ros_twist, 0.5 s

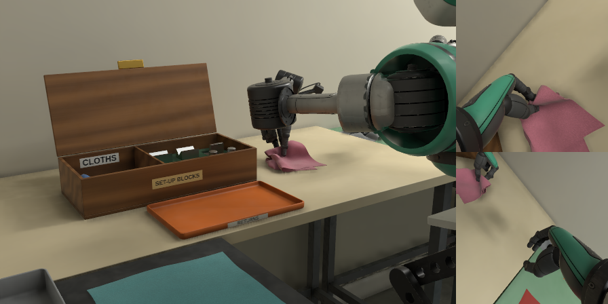R 525 -279 127, 0 1 -100, 94 34 0, 30, tips 15 25 124, 24 70 126, 6 69 125, -10 40 66, -21 39 59. L 632 65 30, -19 3 -98, -97 17 19, 0, tips 14 -34 126, 24 -47 125, 8 -50 126, -10 -43 56, -22 -42 51. Base. Camera -514 946 434, 82 -50 -27, -52 -85 -1

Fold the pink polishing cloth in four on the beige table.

right_twist: {linear: {x: 0.000, y: 0.000, z: 0.000}, angular: {x: 0.00, y: 0.00, z: 0.00}}
right_gripper: {position: 0.030}
right_thumb: {thumb_x: 0.000, thumb_y: 0.000, thumb_z: 0.000}
right_index: {index_x: 0.000, index_y: 0.000, index_z: 0.000}
right_middle: {middle_x: 0.000, middle_y: 0.000, middle_z: 0.000}
right_ring: {ring_x: 0.000, ring_y: 0.000, ring_z: 0.000}
right_little: {little_x: 0.000, little_y: 0.000, little_z: 0.000}
left_twist: {linear: {x: -0.040, y: 0.001, z: 0.084}, angular: {x: -0.02, y: -0.19, z: 0.02}}
left_gripper: {position: 0.000}
left_thumb: {thumb_x: 0.000, thumb_y: 0.000, thumb_z: 0.000}
left_index: {index_x: 0.000, index_y: 0.000, index_z: 0.000}
left_middle: {middle_x: 0.000, middle_y: 0.000, middle_z: 0.000}
left_ring: {ring_x: 0.000, ring_y: 0.000, ring_z: 0.000}
left_little: {little_x: 0.000, little_y: 0.000, little_z: 0.000}
cmd_vel: {linear: {x: 0.000, y: 0.000}, angular: {z: 0.000}}
